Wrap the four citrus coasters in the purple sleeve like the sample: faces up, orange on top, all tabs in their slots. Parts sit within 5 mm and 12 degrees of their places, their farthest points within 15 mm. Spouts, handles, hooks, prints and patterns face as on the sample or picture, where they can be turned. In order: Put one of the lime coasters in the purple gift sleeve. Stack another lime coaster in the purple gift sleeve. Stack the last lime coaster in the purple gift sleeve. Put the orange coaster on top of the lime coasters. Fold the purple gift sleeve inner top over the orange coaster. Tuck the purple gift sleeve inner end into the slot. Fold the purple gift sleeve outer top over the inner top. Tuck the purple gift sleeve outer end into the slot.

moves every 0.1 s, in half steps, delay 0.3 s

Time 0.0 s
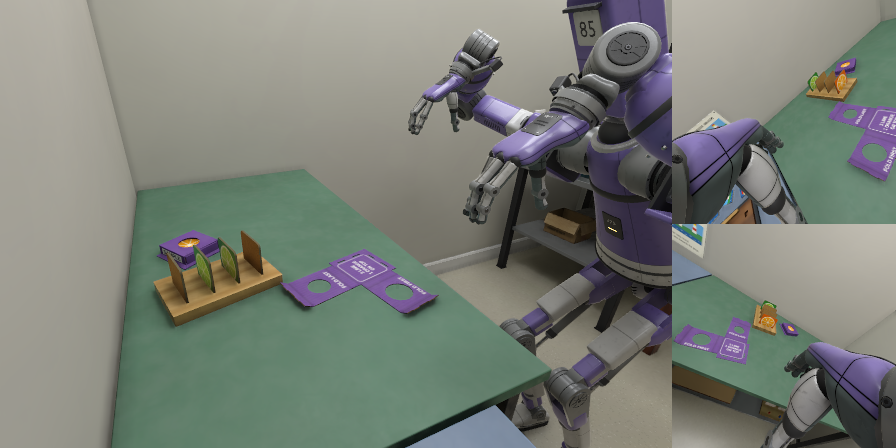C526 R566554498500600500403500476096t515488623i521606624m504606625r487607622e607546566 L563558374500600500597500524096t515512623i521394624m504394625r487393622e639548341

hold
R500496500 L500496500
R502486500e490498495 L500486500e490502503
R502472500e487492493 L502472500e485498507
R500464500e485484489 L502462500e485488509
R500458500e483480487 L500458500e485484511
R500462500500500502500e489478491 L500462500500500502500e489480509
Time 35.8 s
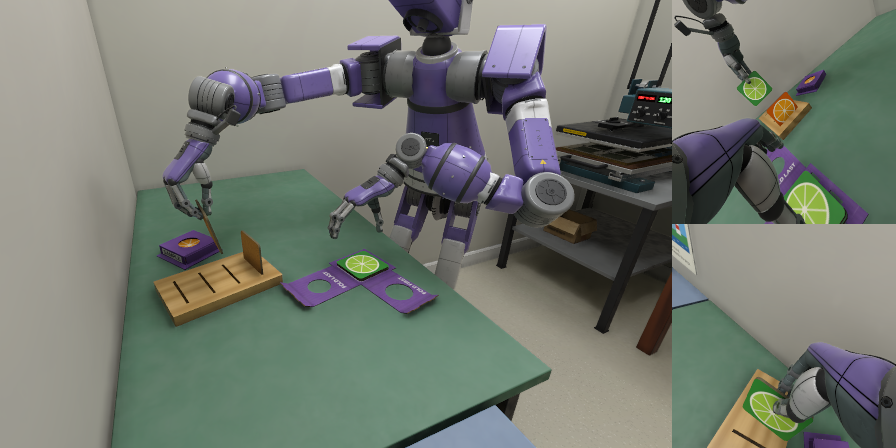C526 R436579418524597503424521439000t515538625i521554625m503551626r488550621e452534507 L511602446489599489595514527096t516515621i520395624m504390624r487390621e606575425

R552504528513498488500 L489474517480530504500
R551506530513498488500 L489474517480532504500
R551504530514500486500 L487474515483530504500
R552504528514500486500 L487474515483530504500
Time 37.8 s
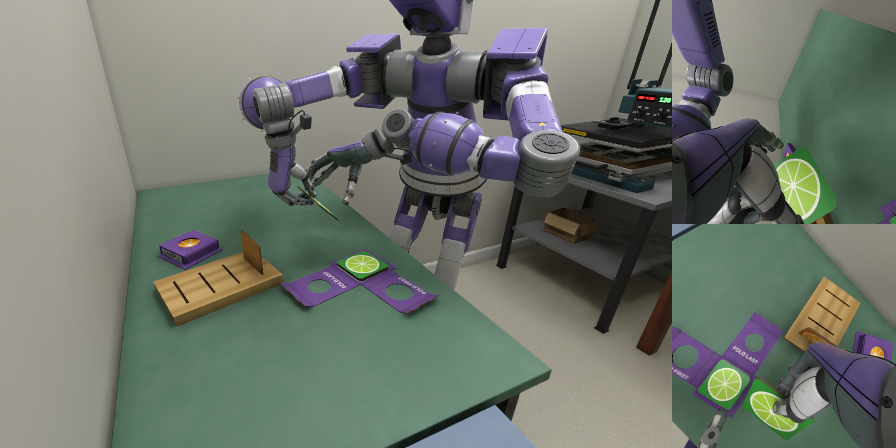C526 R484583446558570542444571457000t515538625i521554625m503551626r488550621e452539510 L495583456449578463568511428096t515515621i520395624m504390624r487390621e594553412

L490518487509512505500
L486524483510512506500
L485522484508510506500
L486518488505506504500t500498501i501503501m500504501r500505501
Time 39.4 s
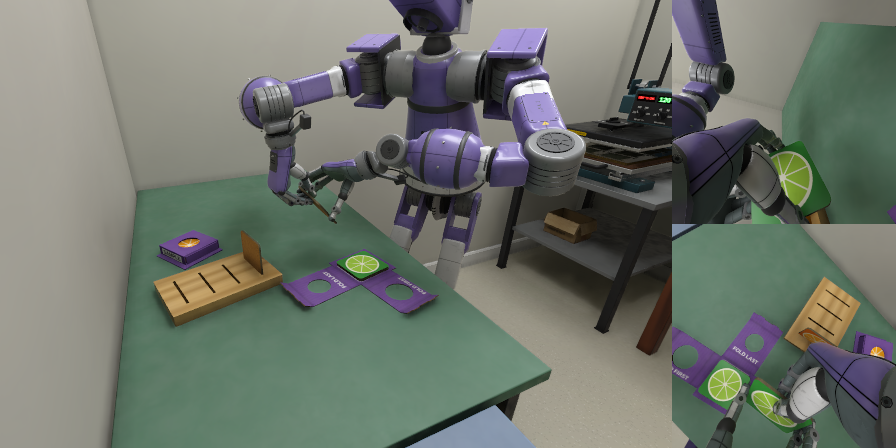C526 R484583446558570542444571457000t515537625i521553625m504551625r488550621e452539510 L489590452442578475560520423092t516508624i521402625m504400625r487401621e597552411

Rt499507498i500497499m500497499r500501500
R503502500t500502499i500499499m500499499r500501500
R503504500t500499500i500501500m500501500 L501504498
R504506498t500499500i500501500m500501500r500501500 L504506498
R505506497t500498500i500502500m500502500r500502500 L505506497
R504502493t500498500i500503500m500503500r500503500 L507506498
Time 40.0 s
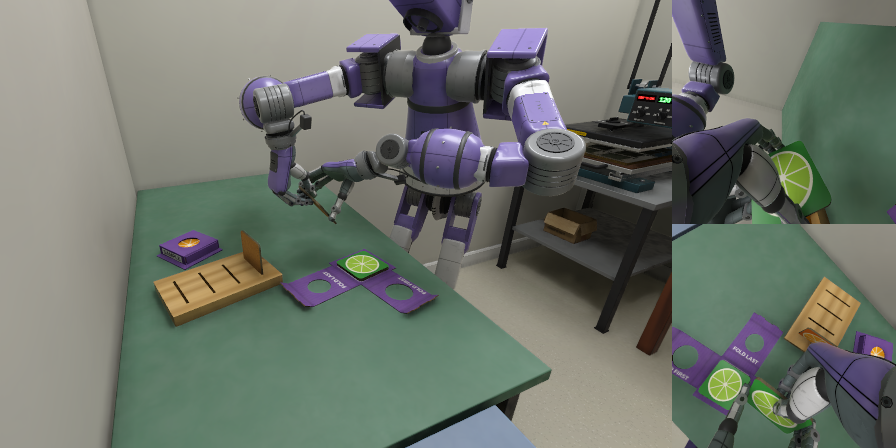C526 R484584446558570542444571457002t515536625i521554625m504552625r488551621e452539510 L490591452442578475560520423091t516508624i521402625m504401626r487401621e597552411

R499494489t500495500i500506500m500507500r500508500 L507506498
R487478481t500491500i500511500m500513500r500512501 L504506498
R479468475499500502500t500493500i500509500m500511500r500512501 L504504498501500498500t498492502r501503501
R472474474492500506500 L510508495505502491500
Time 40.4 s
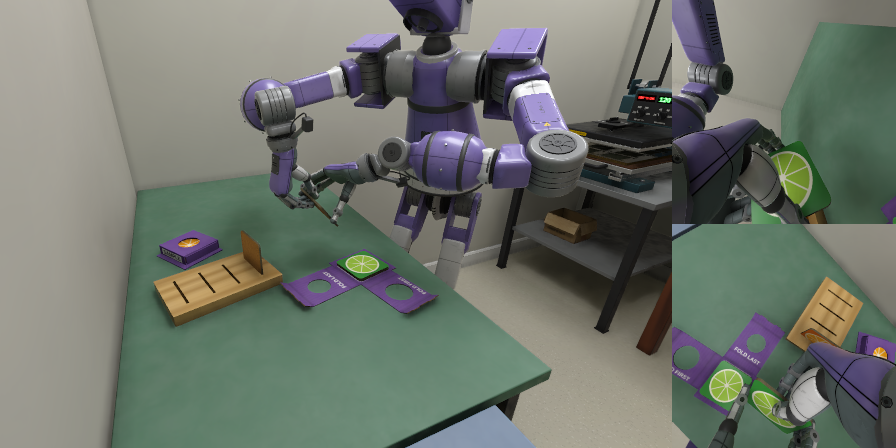C526 R485584445558570542444571457008t515534625i521557625m504556625r488554621e452539508 L491592451442577475560520423091t515508624i521402625m504402626r487401621e598553411

R466486479488500511500 L518514491507502485500
R459502486481502516500 L525522489511502478500t500492502i500507501r500501500
R455514491476502522500r500501500 L531530485512504471500
R457522495474502525500 L534532482513504469500e490446484
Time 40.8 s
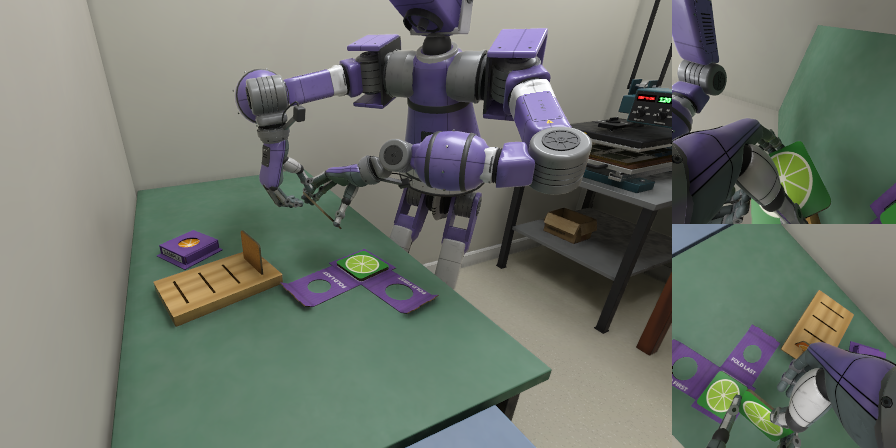C526 R479579439554575538441567454025t515527625i521566625m504566625r488566622e452536506 L493594450446581477561519423092t514509624i521402625m504402626r488401622e599550410

R456524494471502525500 L535532480514502468500e491456489
R455526494472502524500 L535532480514502465500
R457524495474502525500 L535532483516504466500
R457528495474504525500 L535534483516504466500
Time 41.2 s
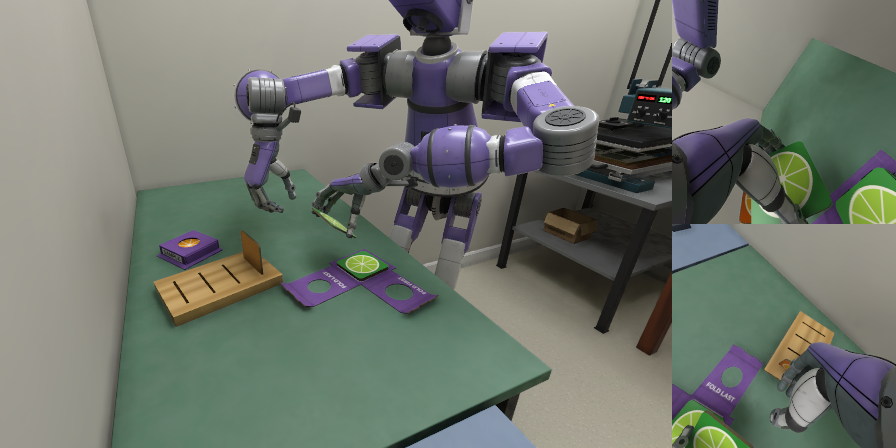C526 R467584437539590519430542443025t515527625i521566625m504567625r488567622e450537515 L502603446469594488563511423092t514509624i521403625m504402626r487401621e598540407

R458526493472502524500 L534532484514504468500
R460524495473502522500 L533532486513504469500
R461522496476502522500 L531530485512504471500
R471518497483502517500 L523522488510502479500
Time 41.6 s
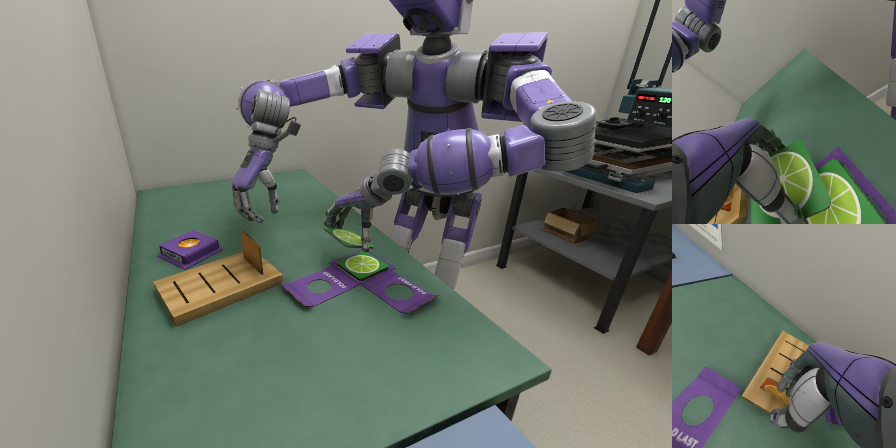C526 R458590435523597502424519438025t515527625i521566625m504567625r488567622e449539523 L510609443490600499562505422092t514509624i521403625m504402626r487401621e596540407

R481514497488502511500 L515516492507500485500
L508508496t501492502r500502501
hold
hold
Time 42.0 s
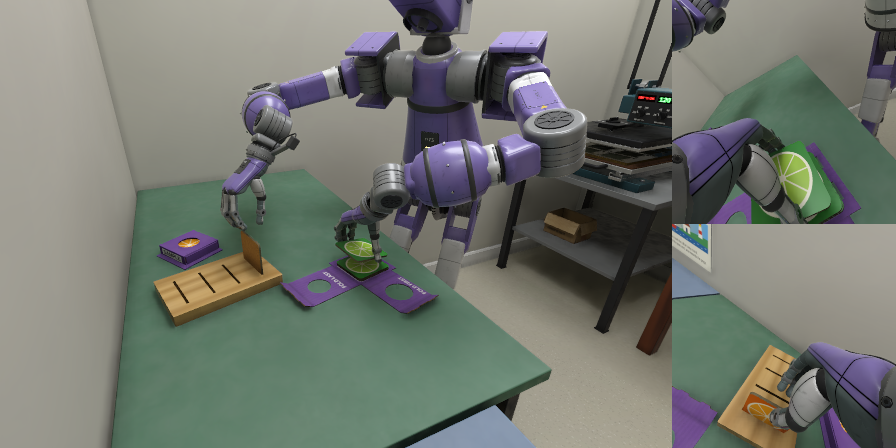C526 R451594433511599488422501438025t515527625i521566625m504567625r488567622e448542529 L516615441507600507561501421092t514509624i521403625m504402626r487401621e594543408

R500500500 Lr499501500
hold
R500510500 L500506500
R500520500 L499516502500496500500
R500532500 L497524503500494500500e496506502
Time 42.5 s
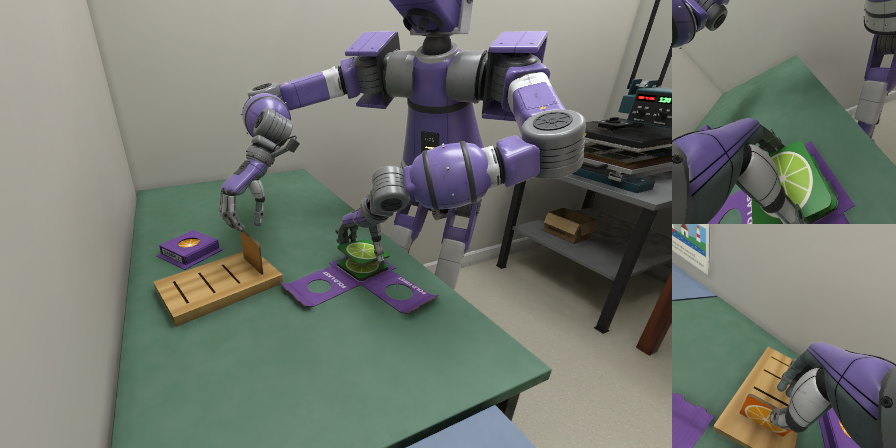C526 R451594433510599487421500438025t515527625i521566625m504567625r488567622e448542529 L517615441508599507561500421092t515509624i521403625m504402626r487401622e594543408

R500542500t500505499i500498500m500497500r500497500 L499526502500494500500
R500538500t500507499i500496500m500495500r500495500 L499524502
R500528500t500506500m500495500 L499518502500498500500t500494502i500505501r501501500
R499518502t500504500i500496500m500495500r500495500 L500510500t500498501i500502501r500501500
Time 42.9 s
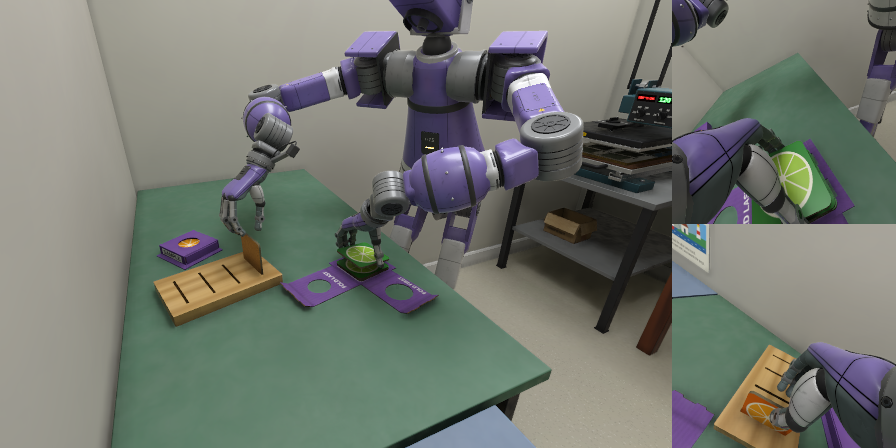C526 R451600433510599487421500438024t515527625i521566625m504566625r488567622e449545529 L516619441508599507564500423092t515509624i521403625m504402626r486401622e593545409

R500508500t500503500i500496500m500495500r500495500 L500504500t500501500i500499500m500499500r500499500
R500504500t500504500i500496500m500495500r500495500 L500502500i500499500m500498500r500498500
Rt500504500i500496500m500494500r500495500 Lt500501500i500498500m500497500r500497500
Rt500504500i500495500m500494500r500495500 Lt500502499i500497500m500497500r500497500
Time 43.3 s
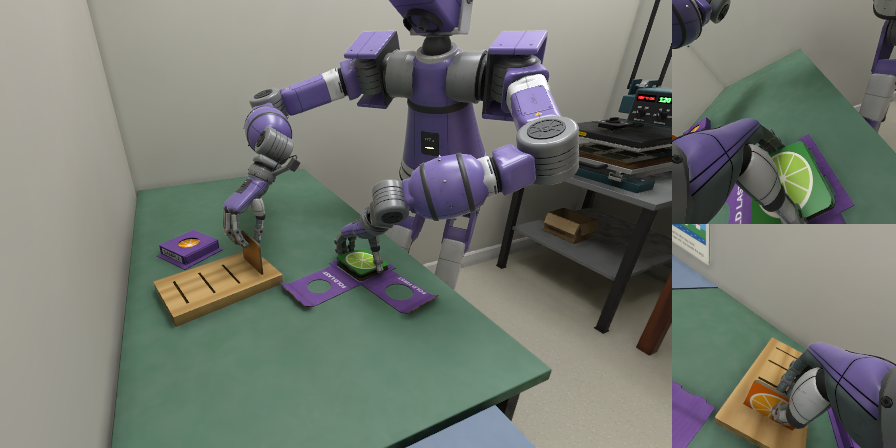C526 R451605433510599487421500438013t515533624i521562625m504561626r488561622e450546529 L516622442508599507565500424093t515510624i521402625m504402626r487401622e593547410

R500498500t500505500i500495500m500494500r500495500 Lt500505497i500494499m500494499r500493500
R500494500t500501500i500495500m500499499r500495500 L500494500t500506497i500491497m500492498r500492498
R500486500t500500499i500495500 L500486500t500503499
R500468500t500505498i500499499m500497498r500499499 L500474500i500496498r501497499
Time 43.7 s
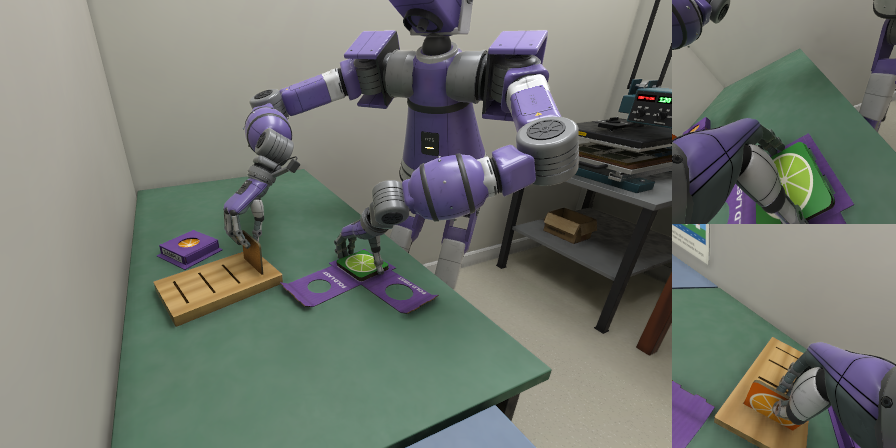C526 R451605433510599487421500438004t515537625i521557625m504554626r488555622e450546529 L516622442508599507565500424096t515512623i521399625m504398626r487398622e593547410

R502452501t501511497i500498499m500495499r500498499 L500462500t500499500
R507444504503498497500t501513496i500498498e493470499 L496452505496500505500
R516442506509498492500t501510497i500496498 L492446509492498509500
R529450509517498486500m501496498 L487444518489496517500t502500500e512458489
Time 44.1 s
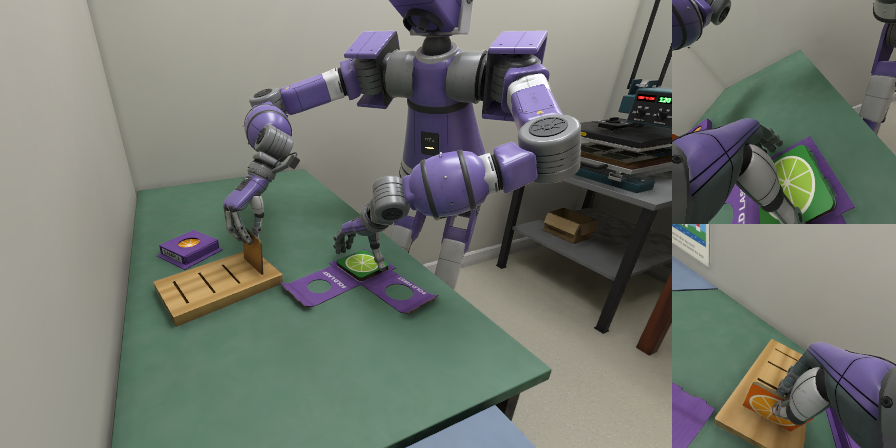C526 R451600433510599487421500438002t515536625i521553625m504553625r488552622e449544529 L516618442508599507565500424096t515516621i521391622m504391624r487390620e594544409

R542466512524498478500t500508498i500494498 L481446526485496524500t501500500e509456489
R550474516526498475500 L477446530481496529500t500501500
R550478519528498476500 L477446533480496530500
R551482517529498475500 L477446533480496530500
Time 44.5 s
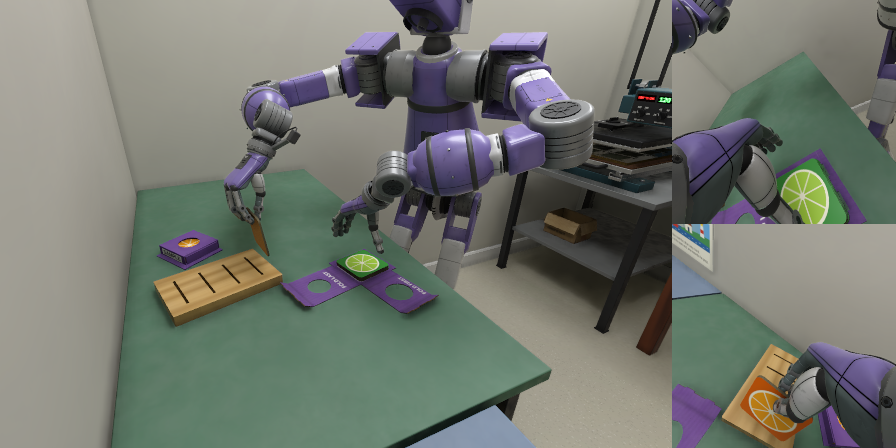C526 R456589435518598496423512438000t516539624i521555625m504552626r488551622e448538526 L513606444498600500566501425096t516515621i521391622m504391624r488390620e596535406

R550484516528498474500 L476450532480496530500
R551488517528498474500 L470454529478496532500
R551494517529498475500 L466460524480496530500
R551502517529498475500 L460468519480496530500
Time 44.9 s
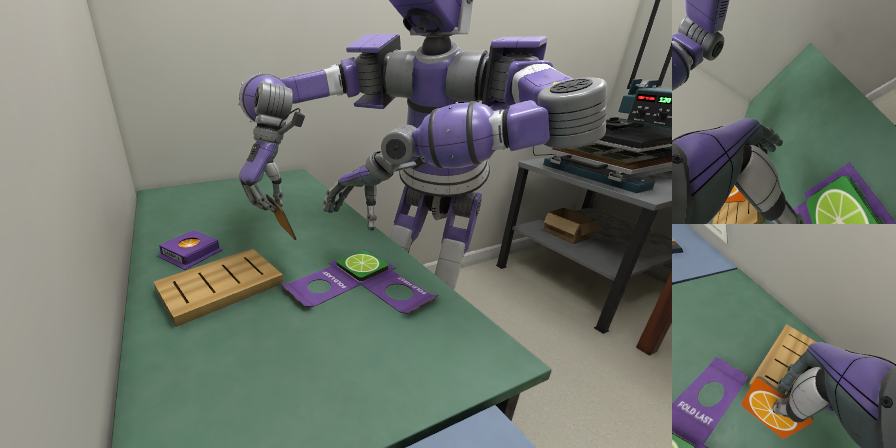C526 R468584440537591517429539442000t516538625i521554625m504552626r488551622e449536519 L507594451476596484568504427096t516516621i521391622m504391624r488390620e597529405

R544508516524498478500 L460478513481496529500
R534508513520498483500 L467484508485498521500
R522504508513498488500 L476490506490498515500
R509502502 L490496502
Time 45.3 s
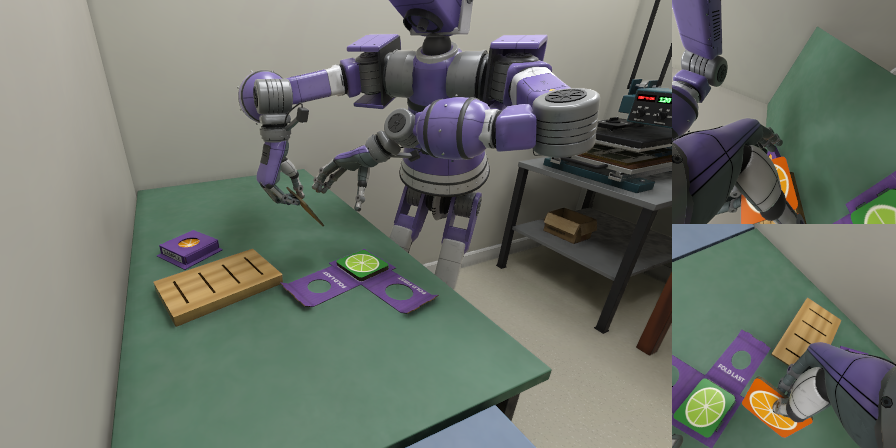C526 R480583445552577535439563452000t516538625i521554625m504552626r488551622e451537512 L499586455456584469569509428096t516516621i521391622m504391624r488390620e593538407

R504502501
hold
hold
L497506495499504502500
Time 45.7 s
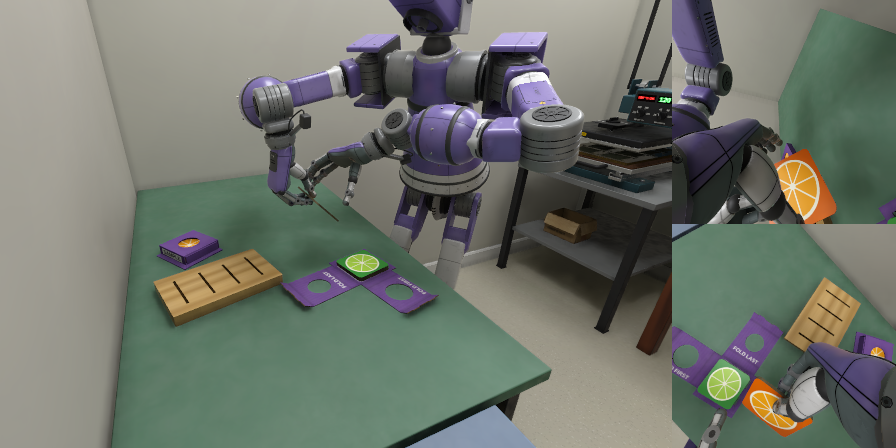C526 R484583446558570542445571457000t516538625i521554625m504552626r488551622e451538510 L495583456450578463569511428096t516516621i521391622m504391624r488390620e592541408

L493512489500508503500
L489520485503514505500
L486526483503516505500
L486524483503512505500
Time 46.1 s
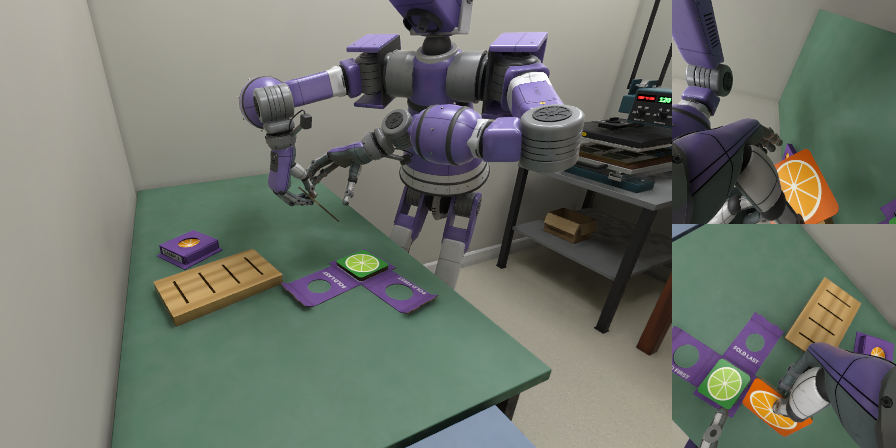C526 R484583447557570542445571457000t516538625i521554625m504552626r488551622e451538510 L494584455448578464567511427096t516516621i521391622m504391624r488390620e593541408

L488520487502508504500t500497501i500502501m500503501r500503501
Rt500509497i499496499m500495498r500499500 L489514491t499491503i500507503m500508501r500509501
L491508495t499489503i500510503m500511501r500511501
L496504499t500496501i500502501m500499500r500504500
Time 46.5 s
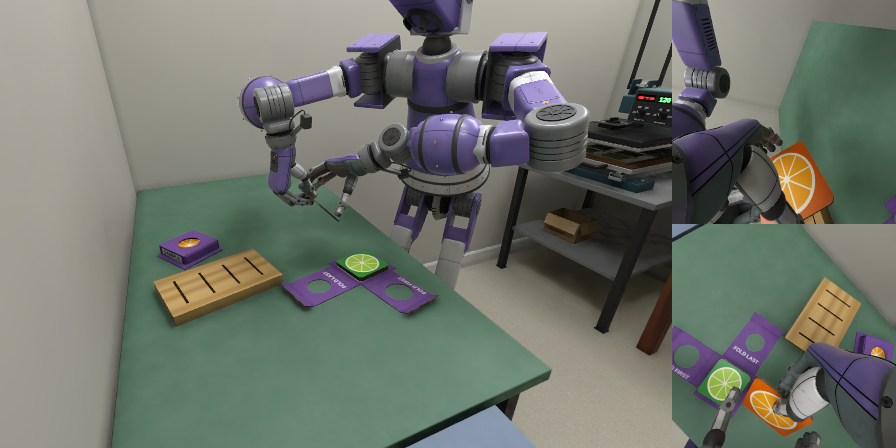C526 R484583446557570542444571457000t516538625i521554625m504552626r488551622e451538510 L491589452442576471559515421096t516516621i521391622m504391624r488390620e594540408

Lt500499501i500499500m500497501r500500501
Lt500496502i500500501m500497501r500499500
Lt500489502i499509502m500508500r500503500
Lr500507500
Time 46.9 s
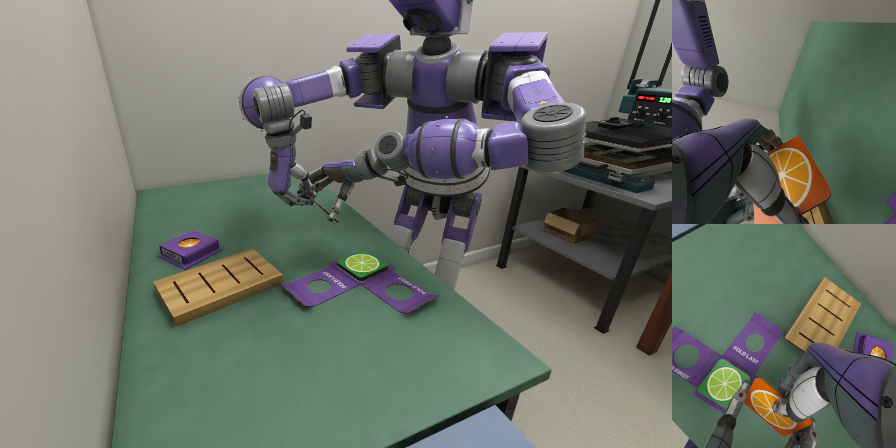C526 R484583446557571542444571457000t516538625i521554626m504552626r488550622e451538510 L489591451441576472558515420096t515508624i521397625m504397625r488399621e593540408

hold
Lt502488503i500505501r500501500
Lt501495501i500503500r500501500
Rt497509497i500495498r500499500 Lt500498501
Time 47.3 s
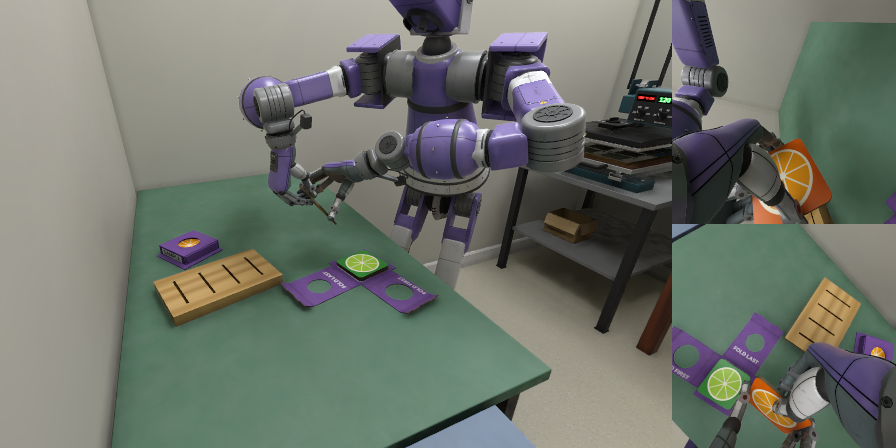C526 R484583446557571541444571456000t517538625i521555626m504551625r488550622e451538510 L489591452441576472558515420086t515503624i521402626m504403625r488404622e593540408

hold
Li499498499
Lt500503499i499494498m500497500r500497500
Lt500511497i499489496m500491499r500490499
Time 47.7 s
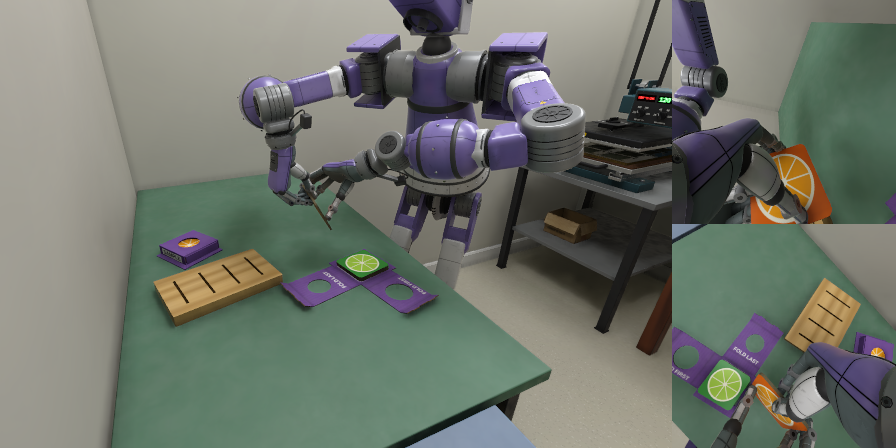C526 R484583446557571541444571456000t517538625i521555626m504551625r488550622e451538510 L489591452441576472558515420079t516498626i522404627m504403625r488404622e593541408

Lt500516495i499487495m500488498r500486498
Lt499515495i500487495
R500500500 Lt499510496i500489495m500495499
Lt500504499i500496498
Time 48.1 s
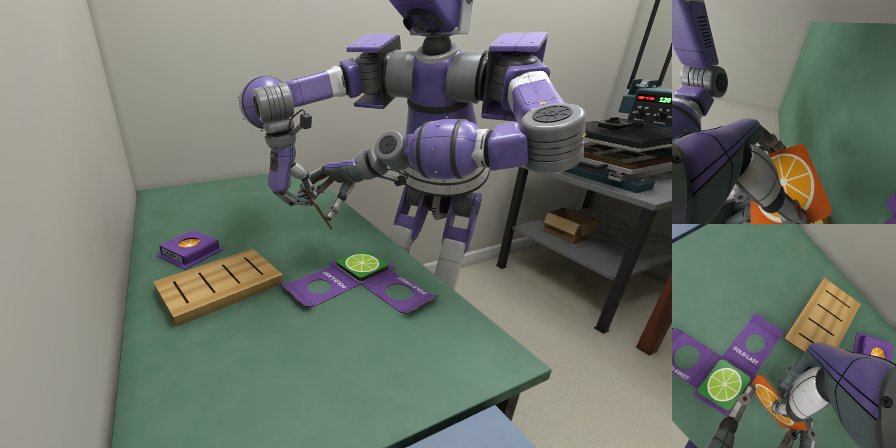C526 R484583446557571541444571456000t516538625i521555626m504551625r488549622e451538510 L489591452441576472558515420090t516504625i521399626m504398625r488398621e593540408

Lt500500501
Lt500499501
hold
L502498501
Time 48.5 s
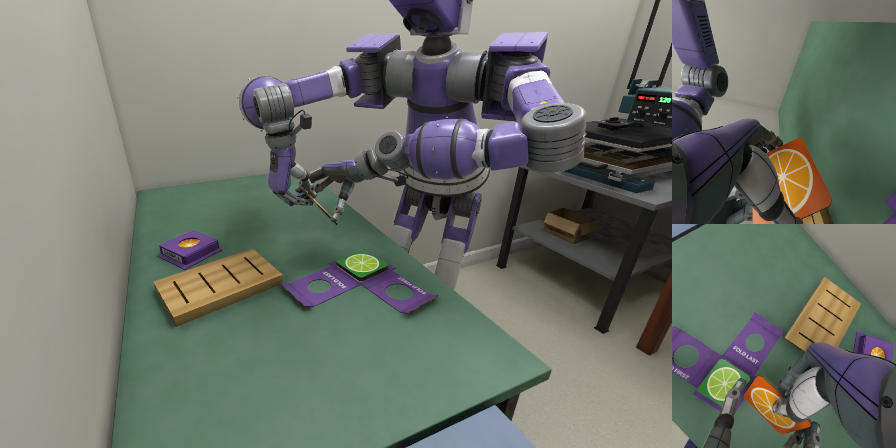C526 R484583446557570542444571457000t516538625i521555625m504551626r488549622e451538510 L489591451441576472558515420096t515517621i521393624m504391623r488390620e593540408

L510486506
L519476508
Rt497508497m501496497r500499500 L521474510
L519476508
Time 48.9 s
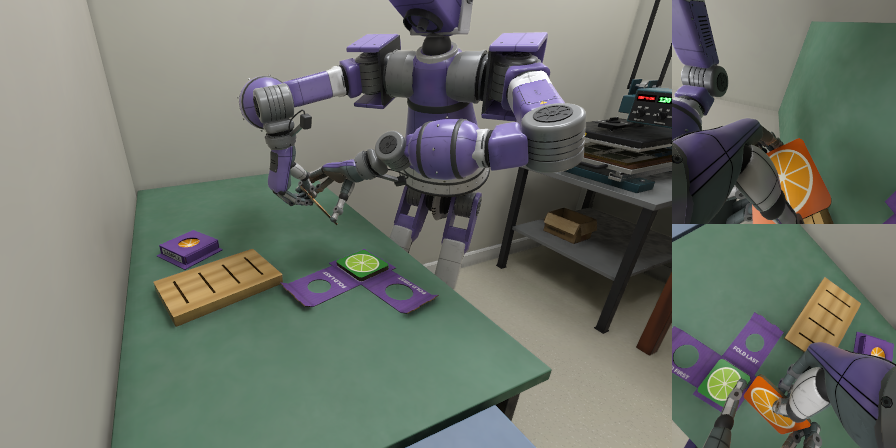C526 R484583446557570542445571457000t516538625i521555625m504551626r488549622e451538510 L490590452441576472558515420096t515515621i521395624m504391623r488390620e594540408

L512486505
hold
hold
L496506499499504502500
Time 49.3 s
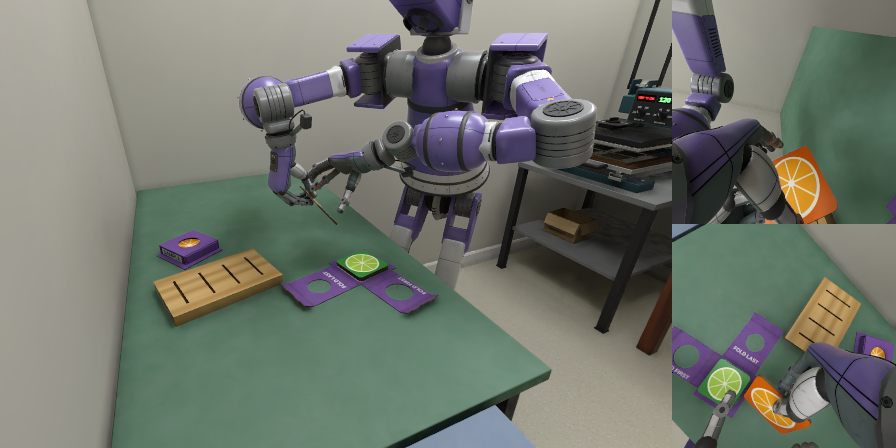C526 R484583446557570542445571457000t516538625i521555625m504551625r488549622e451538510 L494585453441576472558515420096t515515621i521395624m504391623r488390620e597538407

L493512496498506506500
L489520491496508507500
L486524488495510509500
L485520490496508507500
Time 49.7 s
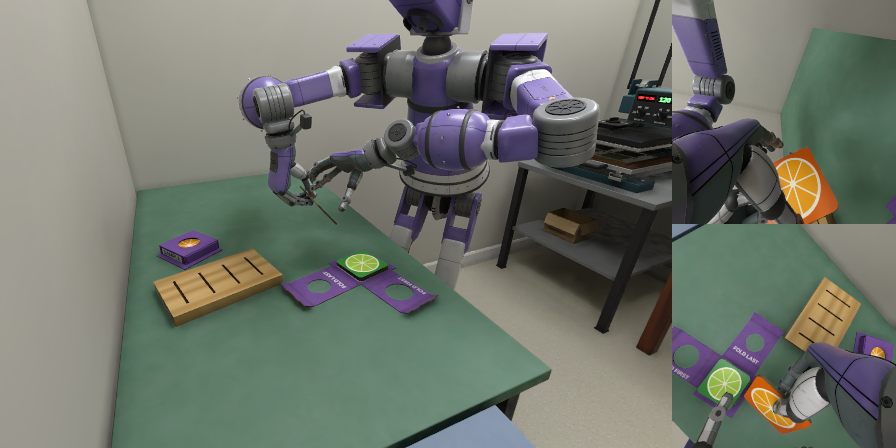C526 R484583446557570542444571457000t516538625i521555625m504551625r488549622e451538510 L493586453439574472556516419096t515515621i521395624m504391623r488390620e597539407

L485518493499504504500t500497501i500504501m500502501r500502501
L488512495t500492503i500506501m500507502r500507502
Rr500498499 L493506496t500489503m500511502r500511502
Lt500499500i500498499m500498499r500506501
